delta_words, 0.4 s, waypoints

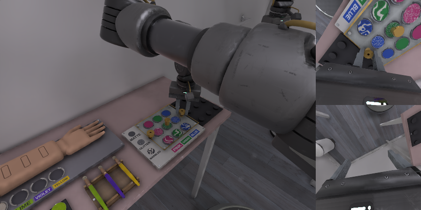R 473 292 784, 0 100 0, -89 0 -45, 110. L 108 482 561, 0 100 0, -98 0 21, 25. Base. Camera 521, 1 63 78, 100 -2 0

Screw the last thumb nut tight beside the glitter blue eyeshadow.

R right 0 L right 0 cw 56 close 8 B500500500
